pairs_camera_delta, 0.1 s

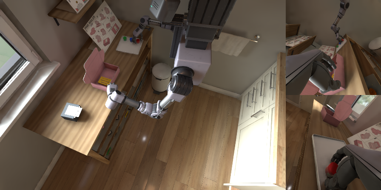R -49 -552 1718, 2 47 88, -85 48 -24, 53, tips 15 13 124, 24 81 125, 5 81 125, -11 40 66, -27 37 60. L -229 -35 1340, -24 6 97, -12 99 -9, 35, tips 15 -21 125, 23 -71 125, 5 -72 125, -13 -72 121, -33 -73 110. Base. Camera 1286, -2 -47 -88

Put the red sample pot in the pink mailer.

R: position x=+0 y=+0 z=+0 rotation rx=+0.1 ry=+0.0 rz=+0.0 grip=-2 thumb thumb_x=+0 thumb_y=+2 thumb_z=+0 index index_x=+0 index_y=-2 index_z=+0 middle middle_x=+0 middle_y=-2 middle_z=+0 ring ring_x=+0 ring_y=+0 ring_z=+0 little little_x=+0 little_y=+0 little_z=-1 | L: position x=+0 y=+0 z=+0 grip=+1 thumb thumb_x=+0 thumb_y=+0 thumb_z=+0 index index_x=+0 index_y=+0 index_z=+0 middle middle_x=+0 middle_y=+0 middle_z=+0 ring ring_x=+1 ring_y=+1 ring_z=+0 little little_x=+0 little_y=+0 little_z=+0 | base forward=+0 left=+0 turn_left=+0.0
